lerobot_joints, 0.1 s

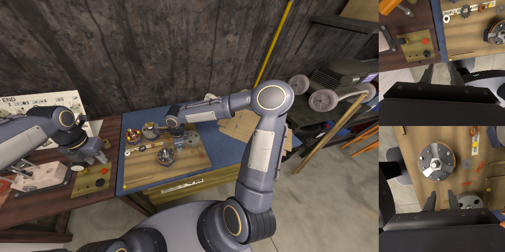R joints 5 38 40 105 -45 65 -29, 417 -67 94, 0 0 -100, 100 -5 0, 29. L joints -9 3 -4 107 -21 72 -3, 372 254 205, 0 0 -100, -25 -97 0, 40. Torso joints 503. Base. Camera 49 -20 666, 65 -18 -74, -27 -96 0
{"right_j1.pos": 4.5, "right_j2.pos": 37.9, "right_j3.pos": 39.7, "right_j4.pos": 104.9, "right_j5.pos": -45.2, "right_j6.pos": 65.2, "right_j7.pos": -28.6, "right_grip.pos": 27, "left_j1.pos": -8.9, "left_j2.pos": 3.2, "left_j3.pos": -4.2, "left_j4.pos": 107.1, "left_j5.pos": -20.5, "left_j6.pos": 72.4, "left_j7.pos": -3.0, "left_grip.pos": 37, "t1.pos": 503.4, "forward.pos": 0.0, "left.pos": 0.0, "turn_left.pos": 0.0}

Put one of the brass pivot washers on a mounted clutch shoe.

{"right_j1.pos": 10.6, "right_j2.pos": 34.9, "right_j3.pos": 38.0, "right_j4.pos": 108.0, "right_j5.pos": -45.3, "right_j6.pos": 62.0, "right_j7.pos": -31.0, "right_grip.pos": 27, "left_j1.pos": -9.0, "left_j2.pos": 3.3, "left_j3.pos": -4.2, "left_j4.pos": 107.1, "left_j5.pos": -20.5, "left_j6.pos": 72.4, "left_j7.pos": -3.0, "left_grip.pos": 37, "t1.pos": 503.3, "forward.pos": -0.2, "left.pos": 0.2, "turn_left.pos": 0.0}
